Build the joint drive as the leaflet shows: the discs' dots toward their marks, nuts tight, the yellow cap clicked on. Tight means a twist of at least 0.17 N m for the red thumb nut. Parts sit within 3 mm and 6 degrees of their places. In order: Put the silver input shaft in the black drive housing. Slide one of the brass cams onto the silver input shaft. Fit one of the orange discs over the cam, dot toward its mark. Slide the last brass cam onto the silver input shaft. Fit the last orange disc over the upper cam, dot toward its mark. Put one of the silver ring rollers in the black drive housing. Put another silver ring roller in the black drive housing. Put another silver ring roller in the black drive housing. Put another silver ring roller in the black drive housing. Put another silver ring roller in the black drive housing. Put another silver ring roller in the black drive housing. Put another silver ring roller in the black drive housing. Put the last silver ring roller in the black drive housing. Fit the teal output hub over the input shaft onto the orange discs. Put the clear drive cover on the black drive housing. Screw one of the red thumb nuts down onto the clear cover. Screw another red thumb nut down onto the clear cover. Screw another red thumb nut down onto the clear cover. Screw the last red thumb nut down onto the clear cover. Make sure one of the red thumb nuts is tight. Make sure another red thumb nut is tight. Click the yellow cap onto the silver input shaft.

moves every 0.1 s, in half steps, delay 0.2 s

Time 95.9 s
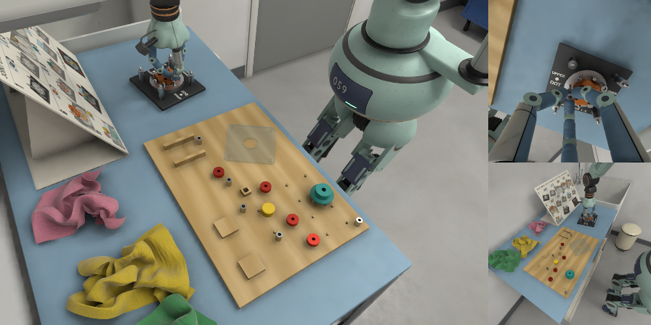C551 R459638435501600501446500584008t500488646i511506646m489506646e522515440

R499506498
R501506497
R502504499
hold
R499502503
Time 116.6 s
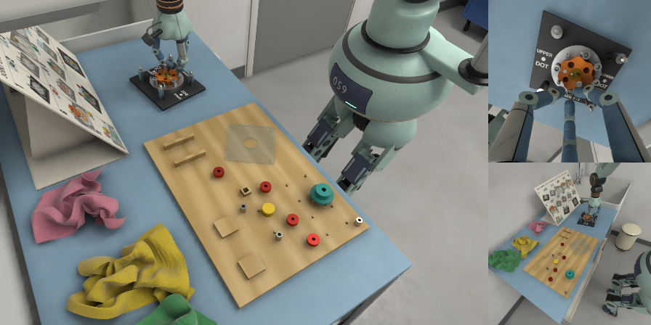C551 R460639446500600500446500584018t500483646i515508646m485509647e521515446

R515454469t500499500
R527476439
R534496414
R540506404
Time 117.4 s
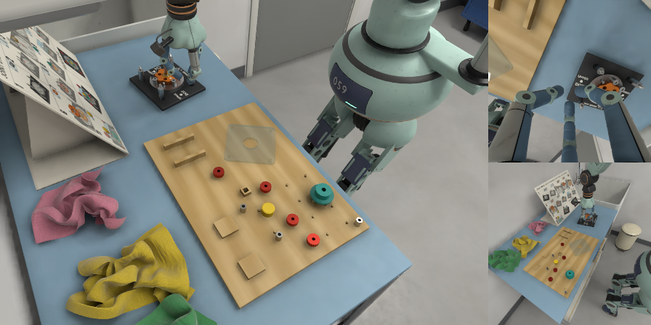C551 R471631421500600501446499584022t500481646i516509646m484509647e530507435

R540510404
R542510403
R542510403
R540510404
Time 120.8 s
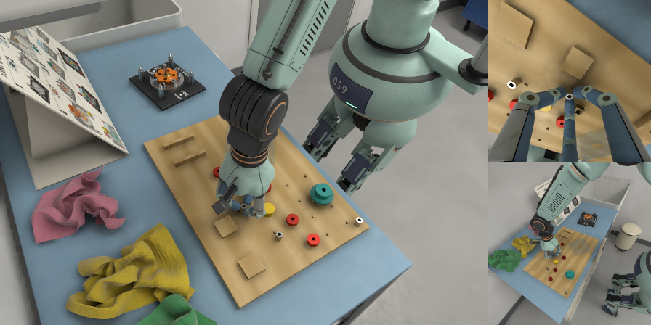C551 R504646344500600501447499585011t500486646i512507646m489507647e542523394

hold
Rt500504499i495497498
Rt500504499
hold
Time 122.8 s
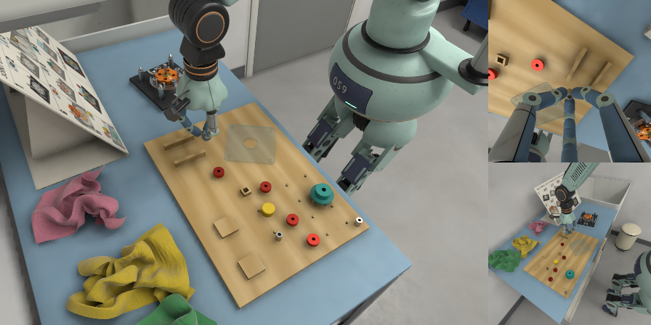C551 R481635384500600500450500586008t500488646i510506646m490506646e534511416

R447488589
R448488590
R449490592503502501500
R447490589503504501500
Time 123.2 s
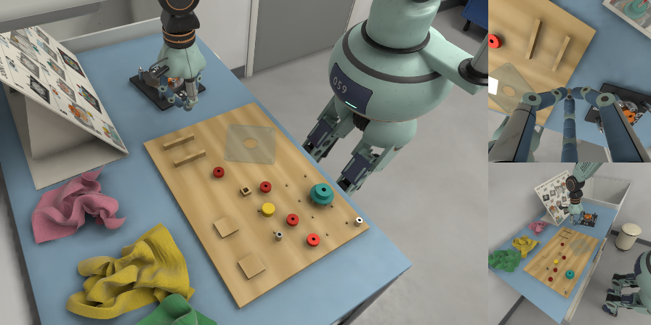C551 R469632404501600500451500587008t500488646i510506646m490506646e530511425

R447492589
R449494588500502500500
R460508571i495497497m503498499
R474532545
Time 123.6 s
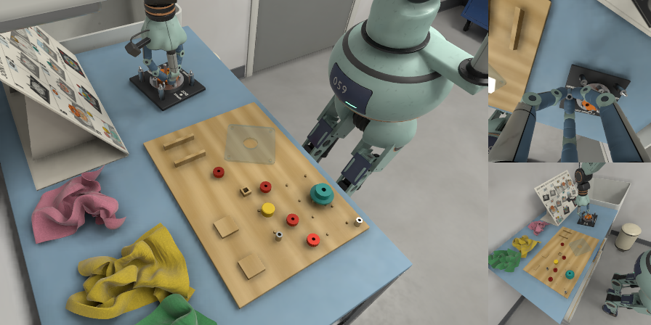C551 R458630424501600501453500588008t500488646i510506646m490506646e525512435

R488540520
R497532506
R501520502i497497498
R500508500501502502500
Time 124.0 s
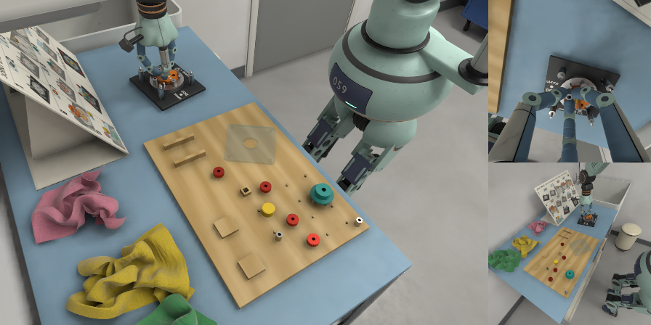C551 R453636432501600500453500588008t500488646i510506646m489506647e520517439

hold
R500500500
hold
R500502500
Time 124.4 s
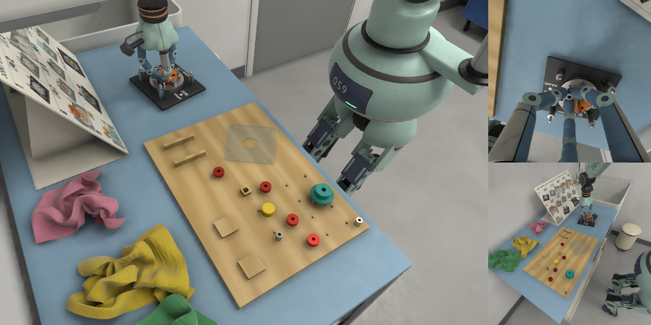C551 R453638432500600501454499589009t500488646i510506646m489506647e519519439

R499504498
R499506498
hold
R500502500
R501502502
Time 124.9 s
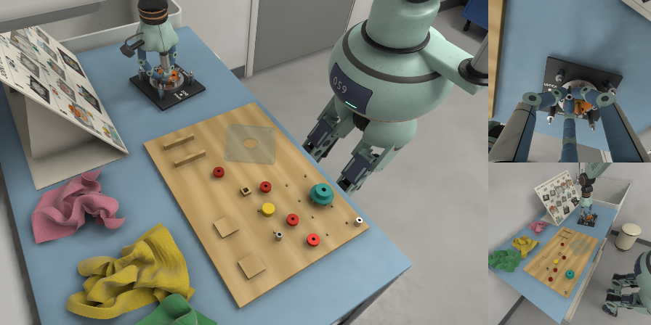C551 R453639432500600501454499589009t500488646i510506646m489506647e518519439

hold
hold
Ri496498498m504499498
R498502501
hold
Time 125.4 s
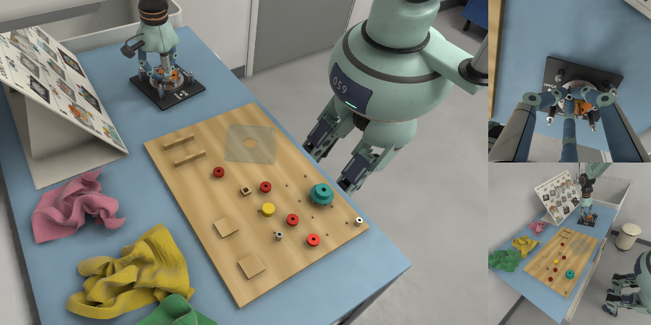C551 R453639432500600501454499589009t500488646i510506646m489506647e518519439

R500504500
R502504499
R502504499
hold
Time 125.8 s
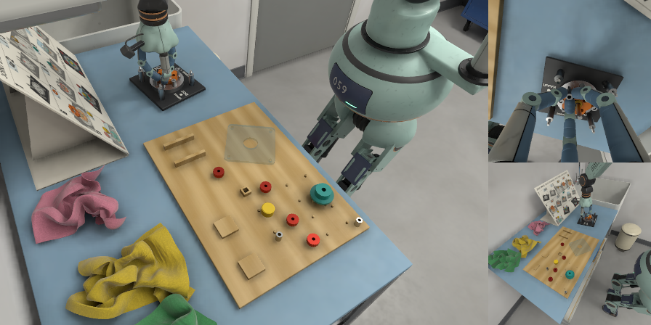C551 R453640432500600501454499589008t500488646i510506646m490506647e518520439

hold
hold
Rt500502499i498499499m502499499
R500502500t500499500i499500500m501500500
Rt500498500i502501500m498501500
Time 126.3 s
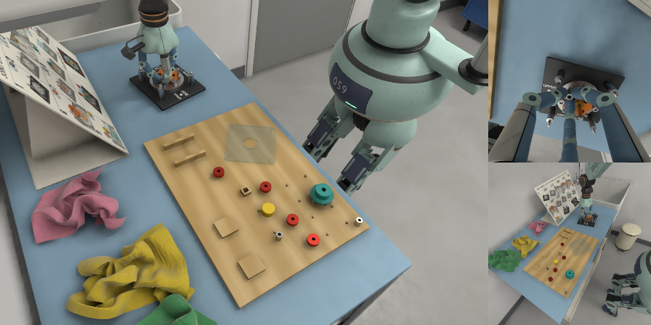C551 R453640432500600501454499589008t500488646i510506646m490506647e518520439

Rt500496500i503502500m497502500
hold
Rt500498500i502501500m497502500
R499498498t500497500i503501500m496502500
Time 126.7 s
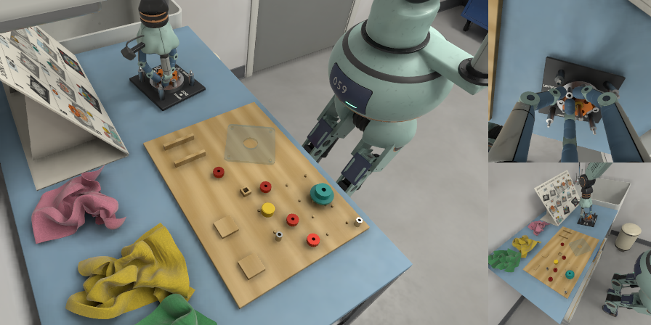C551 R453641432500600501454499589014t500485646i512508646m488507647e518520439

R500482500i503501500
R502464499
R506448490
R515444476
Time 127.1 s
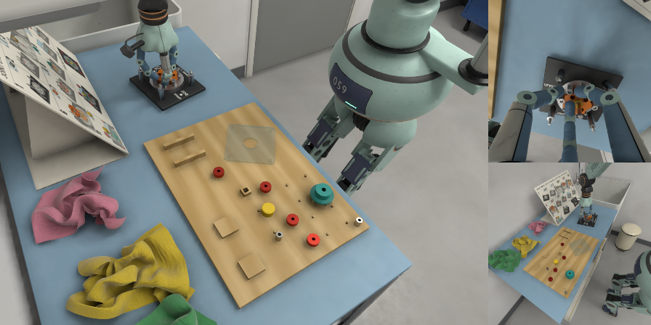C551 R453638432500600501454499589021t500482646i515509646m484509647e518519439

R534466448499498498500
R551492421
R561506405500498500500
R563508404500498500500
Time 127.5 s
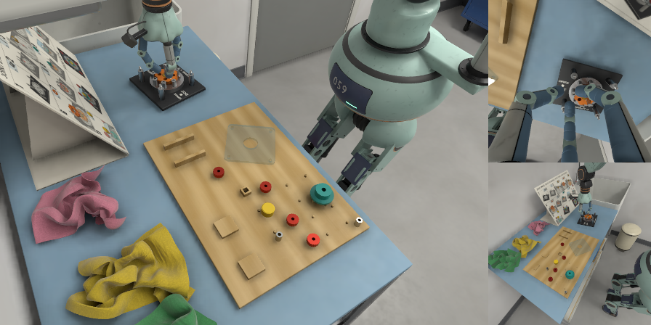C551 R458629424500600500453500588022t500481646i516509646m483510647e524512437

R562510407
R563510404499498498500
R562512407499496498500
R563512406
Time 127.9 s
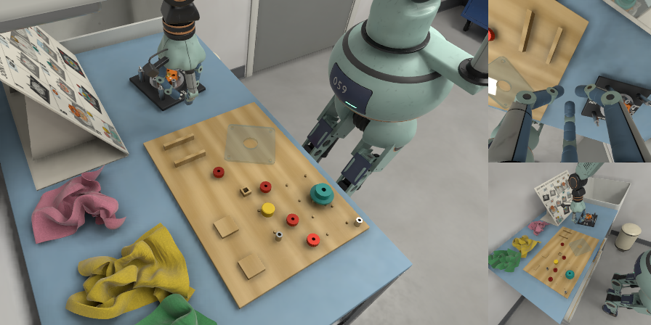C551 R472631404500600501452499588022t500481646i516509646m483510647e531509428

R562510407500498500500
R563510404
R563510404499498498500
R562510407
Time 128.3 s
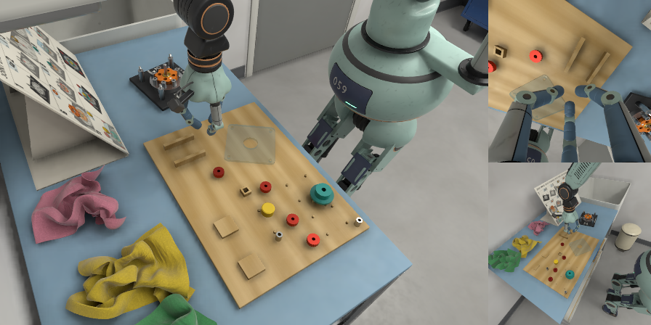C551 R485634383500600501451499587022t500481646i516509646m483510647e536509418

R561510405497498499500
R561510405498496501500
R563512406
R562510407
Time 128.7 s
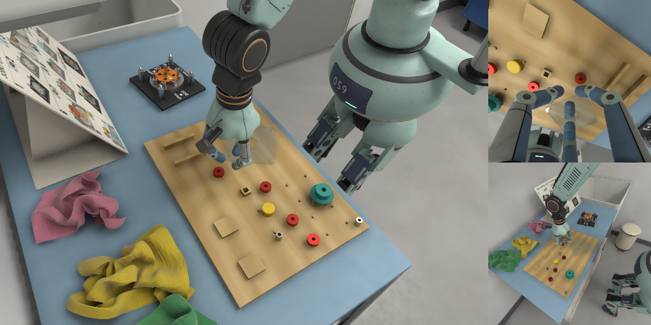C551 R499636362500600501449499586022t500481646i516509646m483510647e541511407

R562510407499498498500
R560510408
R553512420
R543512435498498501500
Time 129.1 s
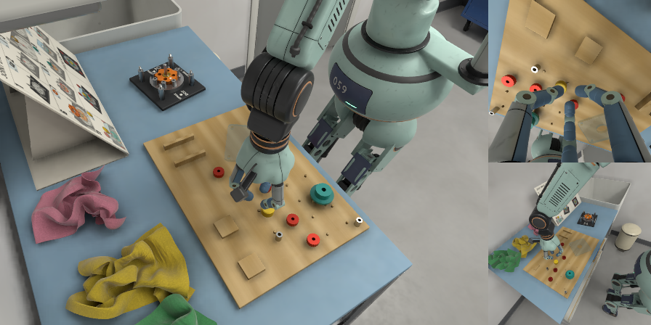C551 R512638342500600502448499585022t500481646i516509646m483510647e547516396

R528514458
R514516479
R503512494
R501504497499500498500
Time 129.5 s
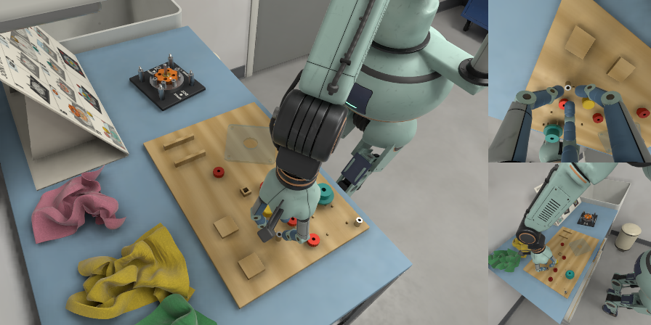C551 R520641330499600501447499585022t500481646i516509646m483510647e551521388

R500500500
hold
hold
hold
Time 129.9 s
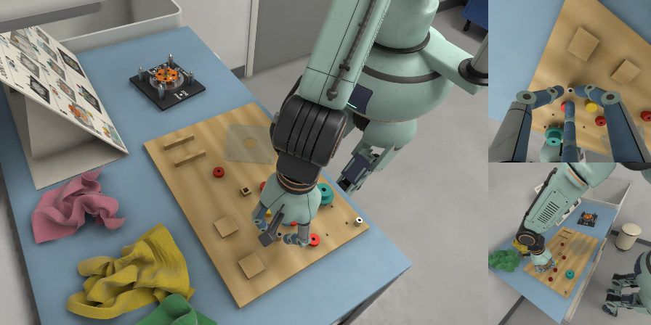C551 R520642330500600501447499585022t500481646i516509646m483510647e551522387

R498510501
R498520501
R497522499
R499516498
R500510500
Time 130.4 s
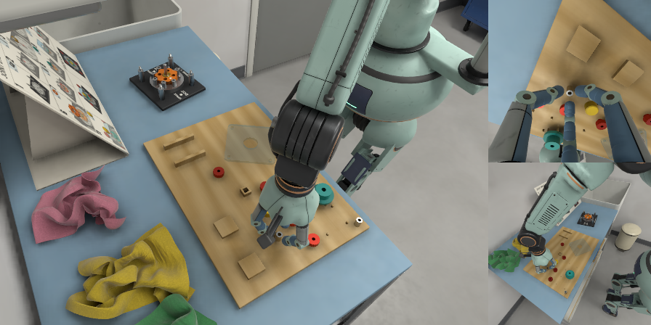C551 R520645330500600501447499585022t500481646i516509646m483510647e551524387

hold
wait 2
Rt500505500i496498500m504497500
hold
Rm504497500
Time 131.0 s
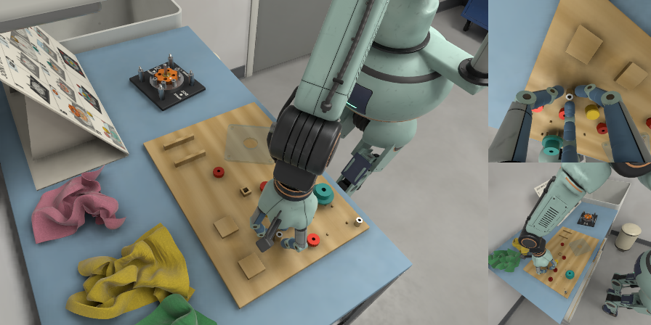C551 R520646330500600501447499585022t500481646i516509646m483510647e550525386

Rt500505500i496498500m505497500
Rt500501499i499499499m502499499
Rt500504499i495497498m505497498
Rt500503498m505497497
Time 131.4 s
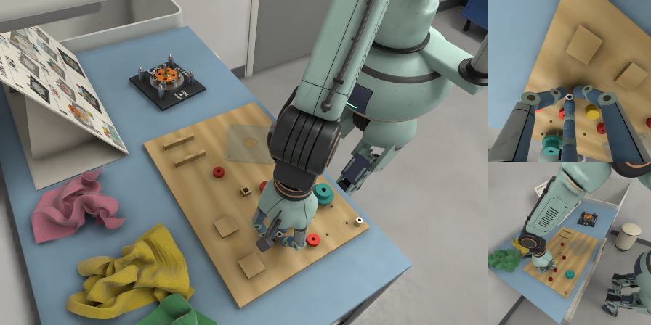C551 R520646330500600501447499585012t500487646i512507646m488507647e550525386

hold
Rm504498498
hold
hold
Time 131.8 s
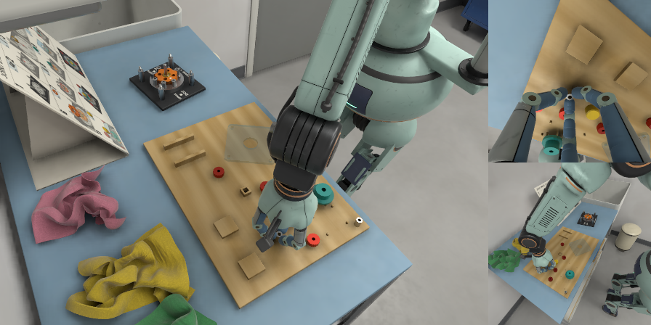C551 R520646330500600501447499585009t500488646i511506646m489506646e550525386

R499484503
R496468509
R482462534
R466468561
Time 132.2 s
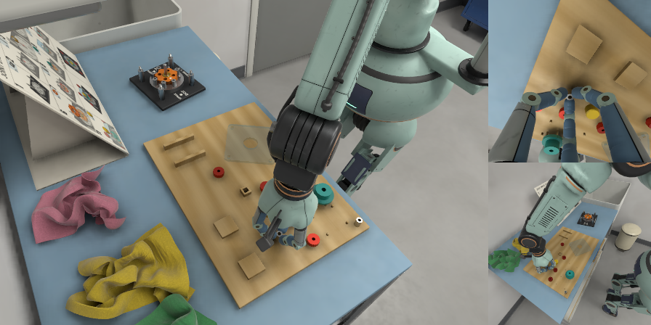C551 R520645330500600501447499585009t500488646i511506646m489506646e550524387

R456478580500502500500
R450486590
R448490595
R449492592500502500500
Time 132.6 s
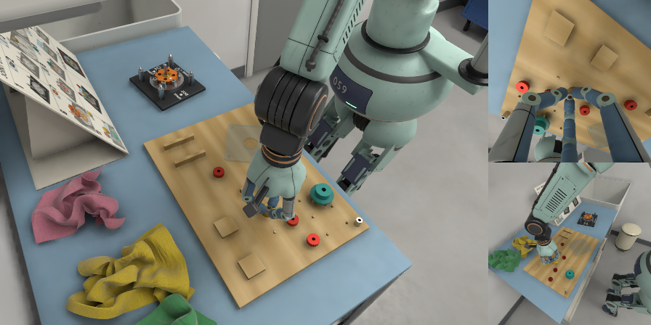C551 R514639341500600500447500585009t500488646i511506646m489506646e548516395

R449492592
R447490593503502501500
R449490592503502501500
R447490593
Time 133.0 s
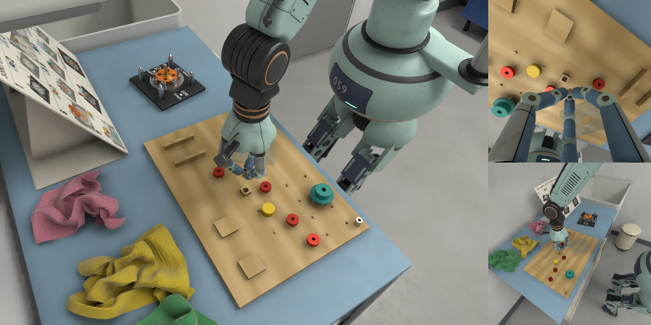C551 R502637361500600500448500586009t500488646i511506646m489506646e543511406

R448492595502502499500
R447490593500504500500
R447490593
R449490592503502501500
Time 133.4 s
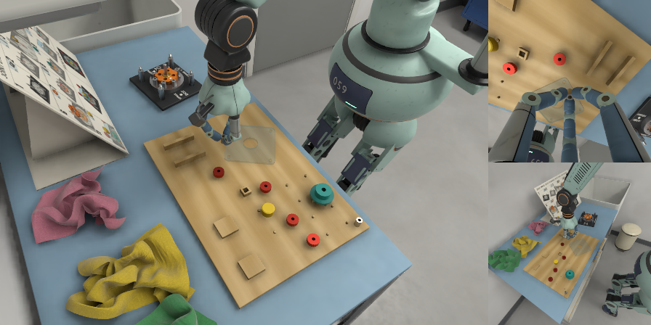C551 R491634382500600500449500586009t500488646i511506646m489506646e539507416

R449492592i496497498m503497498
R447492593
R450490594500502500500
R450490594
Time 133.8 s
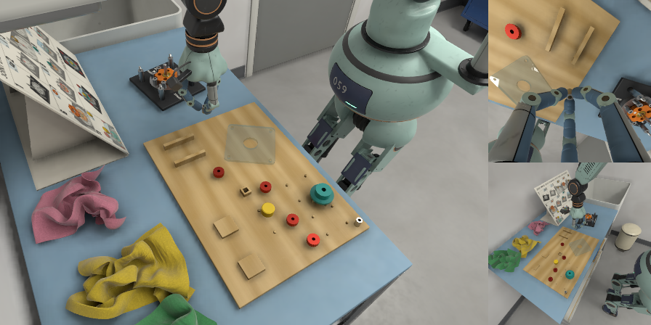C551 R480632402500600500451500587009t500488646i511506646m489506646e535506426

R449490592501502502500
R447492593503502501500
R446492591
R447492593500502500500
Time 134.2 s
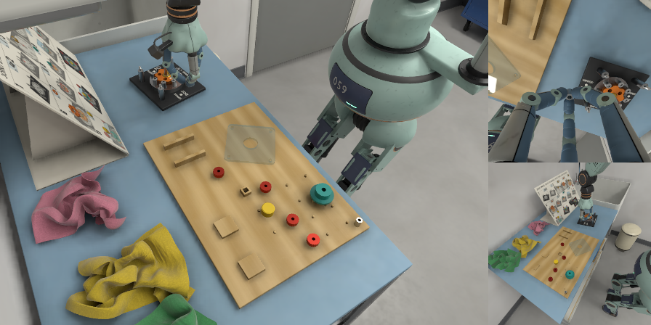C551 R469630422500600500452500588009t500488646i511506646m489505646e530507435

R452498589
R458508579503502501500
R472528551503502501500
R487544523
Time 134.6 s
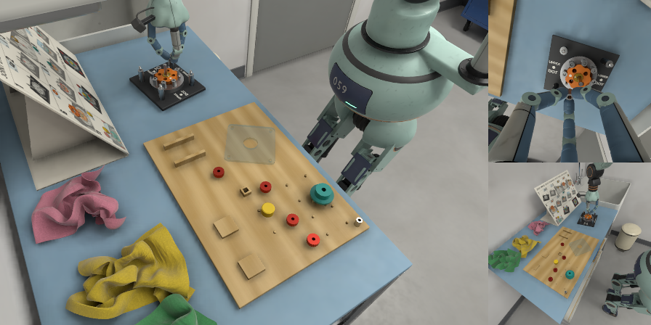C551 R458629442501600500453501588009t500488646i511506646m489505646e525511444

R495540507
R498528501
R499512498i497497498m503499499
R502504499
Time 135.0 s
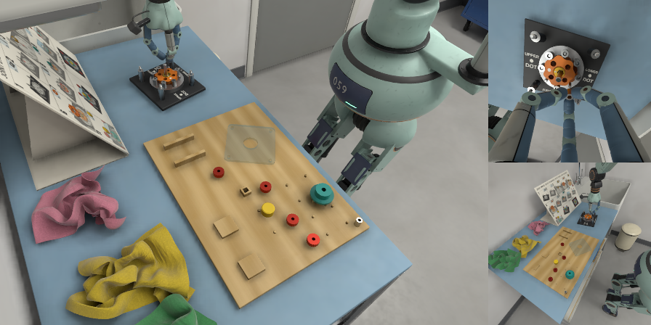C551 R454636449501600501454500589009t500488646i511506646m489505646e519516447

hold
R500500500
R500502500
R500504500
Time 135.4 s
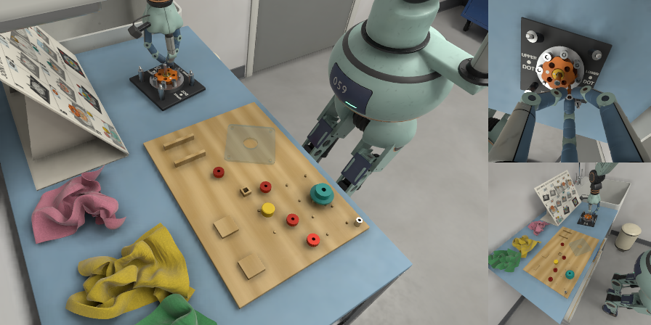C551 R454638449501600501454500589009t500488646i511505646m489506646e519517447

R500506500
R500506500
R500506500
hold
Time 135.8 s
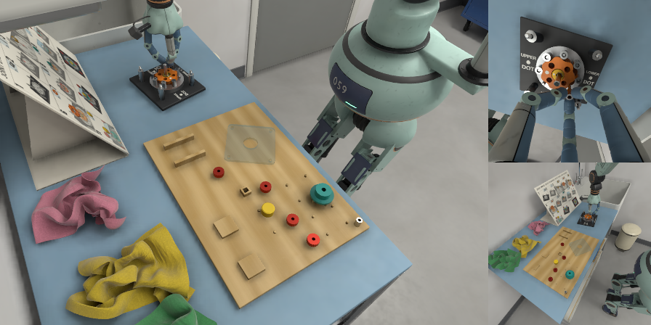C551 R454639449501600501454500589009t500488646i511505646m489506646e518518447

hold
R499500498i496498498m503497498
hold
R502500499
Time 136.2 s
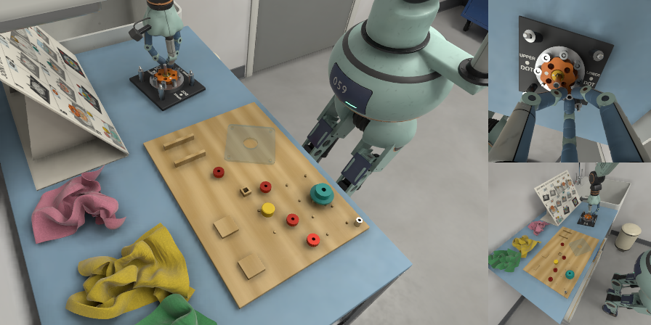C551 R454640449500600501454500589009t500488646i511505646m489506646e518518447

R503500501
R501504502
R498506501
hold
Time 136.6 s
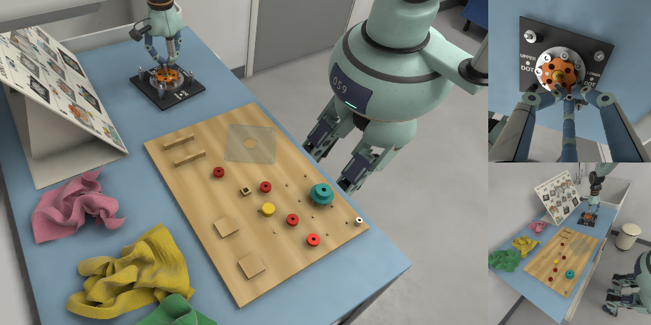C551 R454640449500600501454500589009t500488646i511506646m489505646e518518447

hold
hold
Rt500502499i498499499m501499499
R500502500t500501500i499500500m501500500
Rt500498500i502501500m498501500
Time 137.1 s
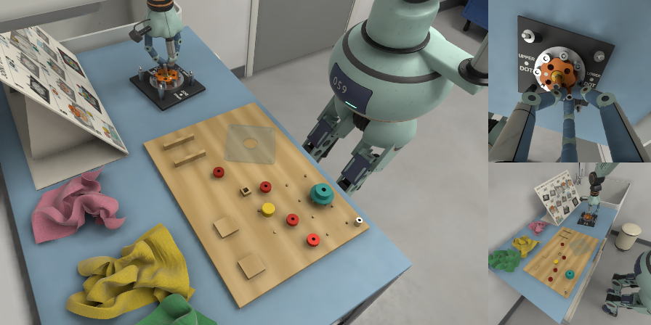C551 R454640449500600501454500589009t500488646i511506646m489505646e518518447

Rt500497500i503501500m498501500
hold
Rm498501500
Rt500499500i501501500m498502500
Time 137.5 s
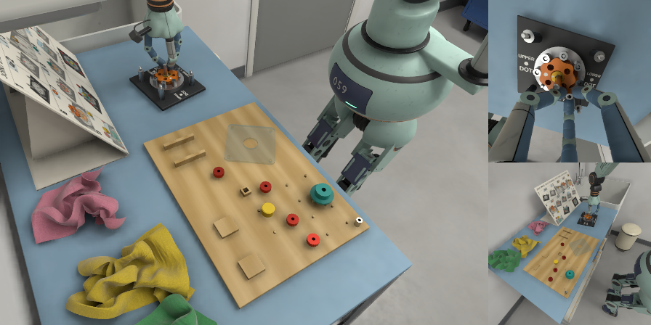C551 R454641449500600501454500589013t500485646i512507646m487506646e518519447

R501500502
Rt500499500i501501500
Ri501501501
Rt500499501
hold
